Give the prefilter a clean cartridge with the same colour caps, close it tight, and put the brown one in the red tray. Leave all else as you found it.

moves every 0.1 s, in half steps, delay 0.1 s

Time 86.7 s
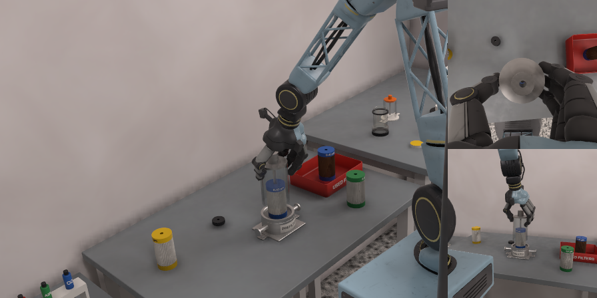C525 R513689623475590535581500558074t500449676i530539678m500547678r470539678e584544539

R502536498e481510523
R502532498e478510516
R500526498e479510514
R500520500e482508510
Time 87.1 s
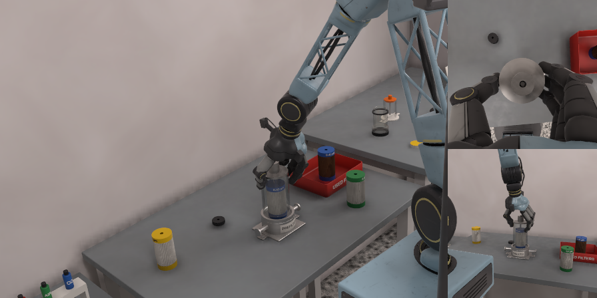C525 R513697623475590535581500558074t500449676i530539678m500547678r470539678e580546544

R500510500e489504506
Re496502501
hold
hold
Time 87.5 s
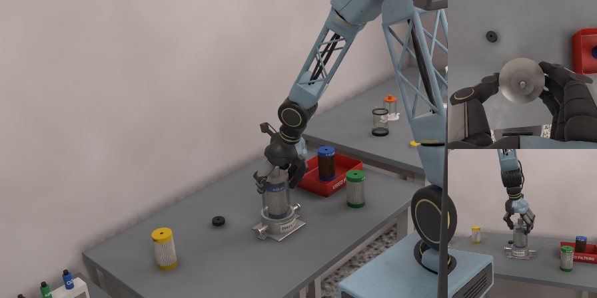C525 R513699623475590535581500558074t500449676i530539678m500547678r470539678e578547545

R500504500t500507499i500497499m500495499r500496499
Rt500501500i500500501m500500501r500500501
R500502500500500498500t500499500i500501500m500501500r500501500
Ri500501500m500501500r500501500
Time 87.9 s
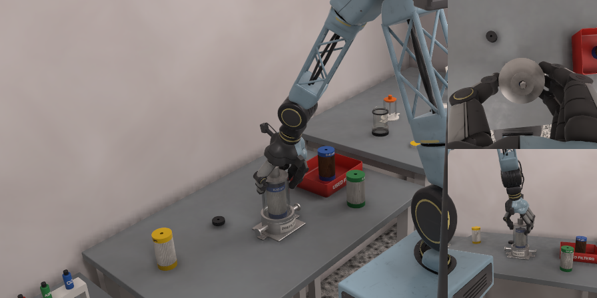C525 R513699623475590535581500558076t500448676i530539678m500548678r470540678e577547545

Rt500499500i500501500m500501500r500501500
Ri500501500m500501500r500501500
Rt500495500i500506500m500505500r500505500
R500496500t500491500i500512500m500508500r500512500
R500478500t500492500i500514500r500514500
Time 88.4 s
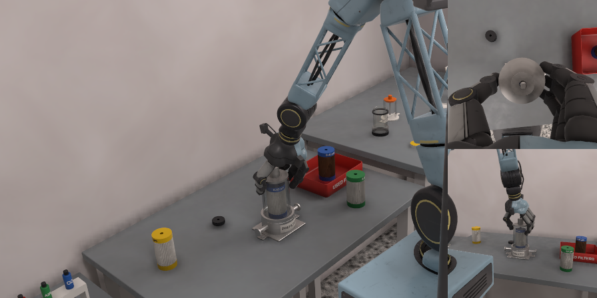C525 R513700623476591535581499558083t500445676i530543678m500551678r470543678e577547545

R500456500t500497500m500503500
R500430500
R500414500500498502500t500502500
R500414500t500503500
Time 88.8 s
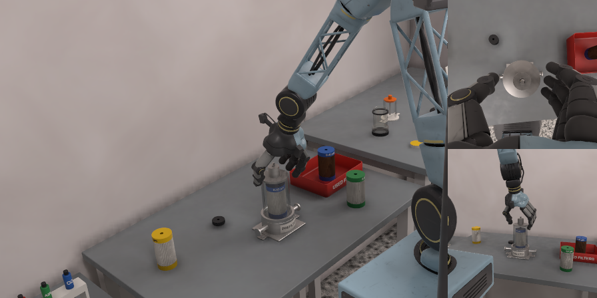C525 R513690623476590535581499558092t500439676i530555678m500556678r470555678e581545541

R498428502500496498500
R487450503500484492500
R474470509499470484500
R454498515499454477500
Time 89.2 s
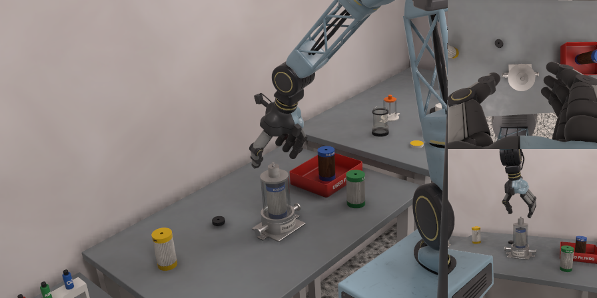C525 R511676623476591534577496564090t500442676i530555678m500556678r470555678e587542532

R434524521498440471500
R422546523496434471500
R419556524496432471500
R419562524495432474500e443560611
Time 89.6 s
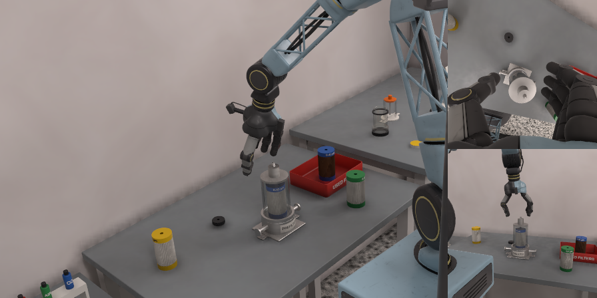C525 R498682627483596524543486589090t500442676i530555678m500556678r470555678e582547547

R418566524493430476500e424564593
R418570524490428478500e405566574
R414574523490426480500e391572561
R418578522489428482500e399578563
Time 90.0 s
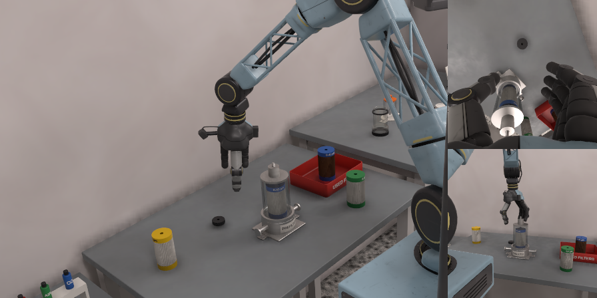C525 R482695632491599512493488599090t500442676i530555678m500556678r470555678e568560567

R427582520489432485500e422586570
R444576515490442490500e447582569
R463568511493456493500e466570556
R478554506495472497500e478548538
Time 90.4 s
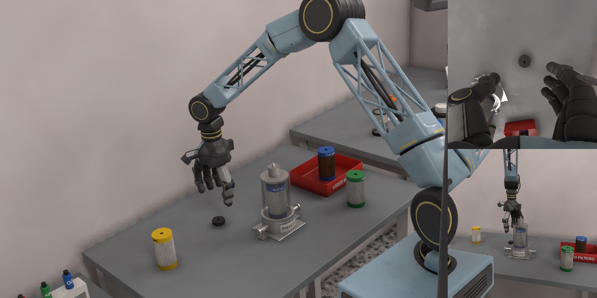C525 R469711635499600501450498586090t500442676i530555678m500556678r470555678e551576580

R493542503498486500500e487530524
R500528502
hold
R500502500500500500500
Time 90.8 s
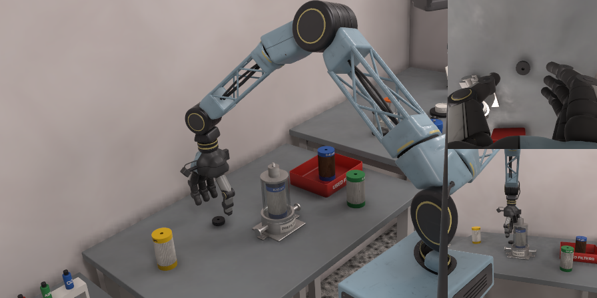C525 R467719636500600500442500581090t500442676i530555678m500556678r470555678e547584586

hold
hold
R500510500t500502500i500499500m500499500r500499500
R500520500t500506500i500495500m500495500r500495500
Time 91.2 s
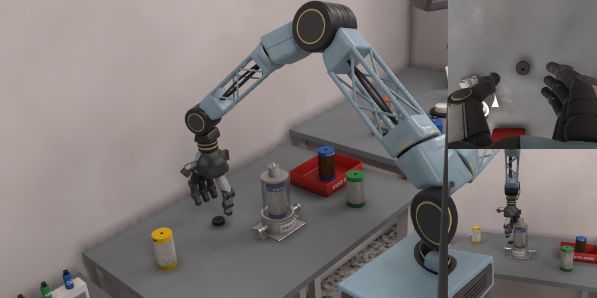C525 R467719636500600500442500581090t500442676i530555678m500556678r470555678e547584586

R500528498t500509500i500492500m500492500r500492500
R498528498t500511500i500489500m500489500r500489500
R498528500t500512500i500489500m500489500r500489500
R498528500t500512500i500488500m500488500r500488500
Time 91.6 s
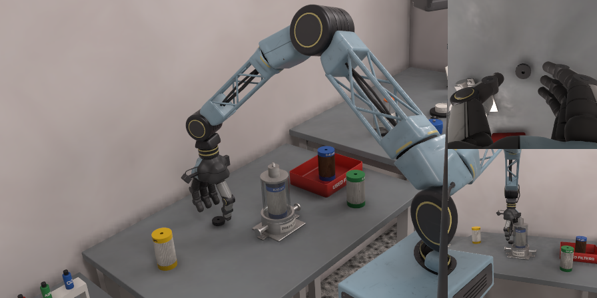C525 R467724635500600500442500581072t500451676i530546678m500546678r470546678e546586588

R500528500t500512500i500488500m500488500r500488500
R500526498t500512500i500488500m500488500r500488500
R500526500t500512500i500488500m500489500r500488500
R500524500t500512500i500489500m500489500r500489500
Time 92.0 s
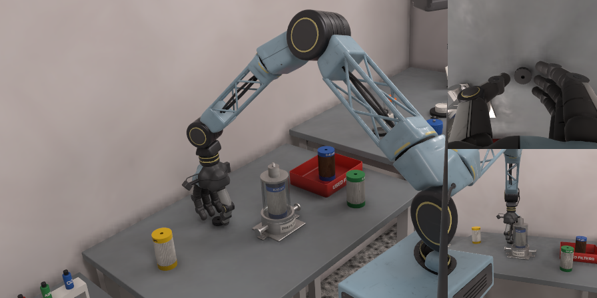C525 R466730635500600500442500581044t500465676i530532678m500532678r470532678e544589589

R500516500t500506500i500494500m500494500r500494500
Rt500501500i500499500m500499500r500499500
Rt500503499i500499499m500497499r500499499
Rt500507498i500498499m500495498r500497499
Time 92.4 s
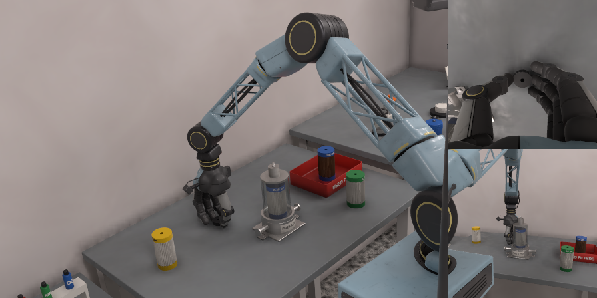C525 R466732635500600500442500581034t500470676i530525678m500528679r470525678e543591590

Rt500509497i500496499m500493498r500496499
Ri500497499r500497499
Rt500509498i500496499m500491498r500497499
R500490500t500508498
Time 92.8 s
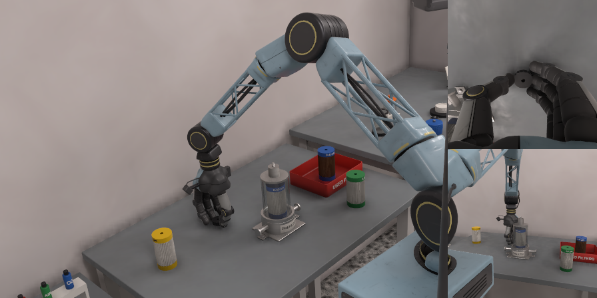C525 R466733635500600500442500581032t500473675i530521677m500528679r470521677e543591590

R500474500
R500454500500496500500m500489497r500498500
R502442498500488500500
R509426498500476500500
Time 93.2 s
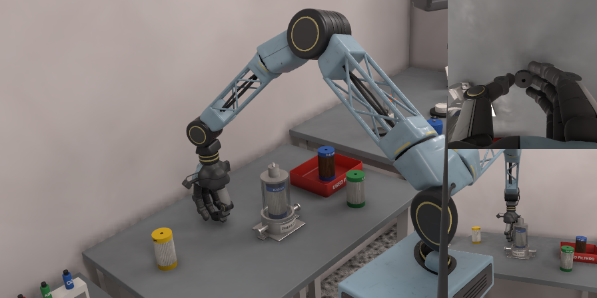C525 R466727635500600500440500580031t500474675i530519677m500529679r470519677e544589589

R519410496500464500500e549456488
R530398494500452500500
R545398491498444500500
R556402485498436500500
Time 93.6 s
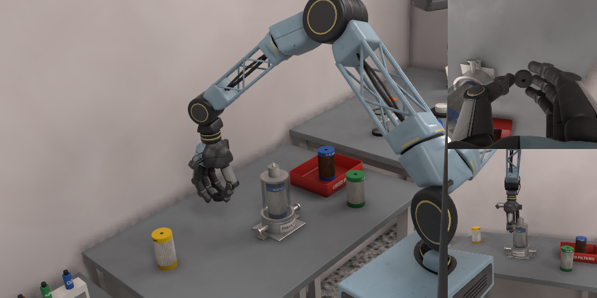C525 R471709634500600501421499561031t500474675i530519677m500529679r470518677e553580585

R567408483498430500500
R575414481498426500500
R580420480496424499500
R584424478496422499500e592456470
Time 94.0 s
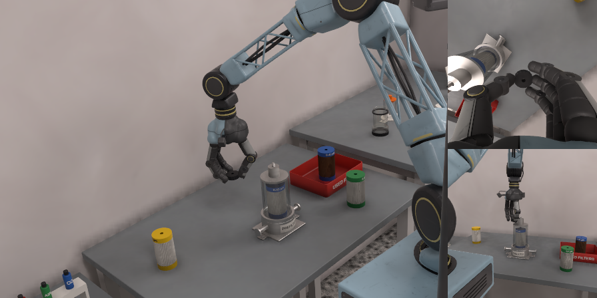C525 R484691631500600501401500517031t500474675i530519677m500529679r470518677e569568579

R584428478498422500500e591460466
R584434478498424500500
R580442480498424500500
R573458482496428499500
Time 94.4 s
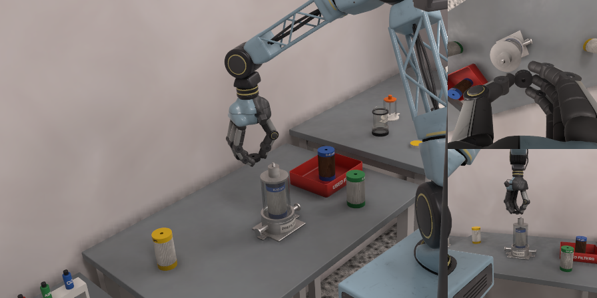C525 R501676626499600501407500464031t500474675i530519677m500529679r470518677e587559571

R560480486496438499500
R539504490498454500500i500499500m500488497
R520520494498472500500
R507522497498486500500
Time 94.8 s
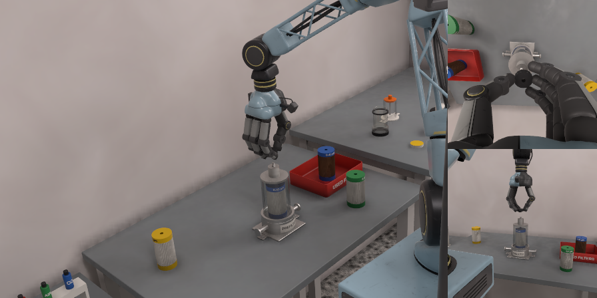C525 R512674624500600500428500431031t500474675i530519677m500529679r470518677e598555566

hold
R502504500
hold
hold
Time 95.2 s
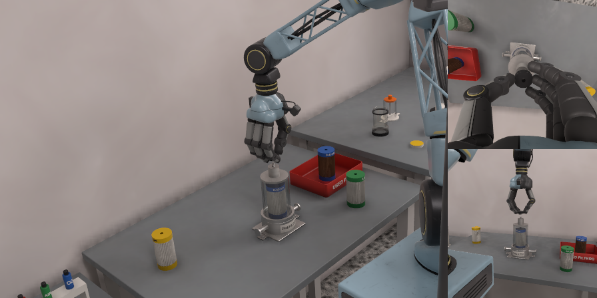C525 R512676624500600500430500428031t500474675i530518677m500529679r470518677e599556568

R500508502
R500514502
R502518502
R502514502
R500512500
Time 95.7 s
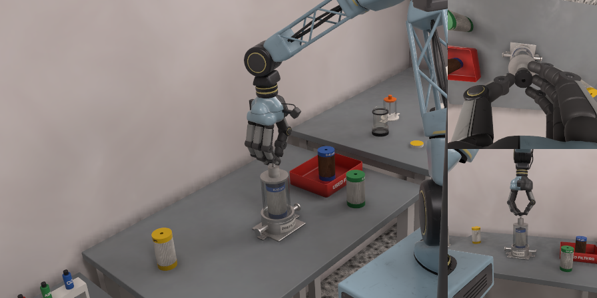C525 R512678624500600499430500428031t500474675i530518677m500529679r470518677e599557569

R498512500502500500500
hold
hold
hold
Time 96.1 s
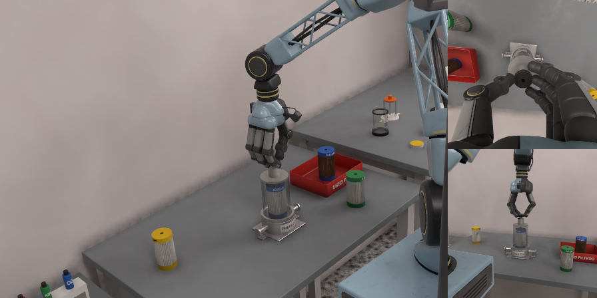C525 R512680624500600500430500428031t500473675i530518677m500528679r470518677e598557570

R500502502500512500500
R500502500500528500500
R498502500500556498500e482492488
R498502502500582498500
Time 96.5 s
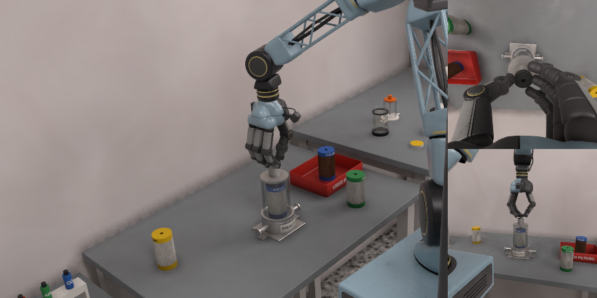C525 R512680624500600500425500434031t500473675i530518677m500528679r470518677e598557569

R498502502500598498500
R500502502502602498500
R500502502502604498500
R500502502502604498500
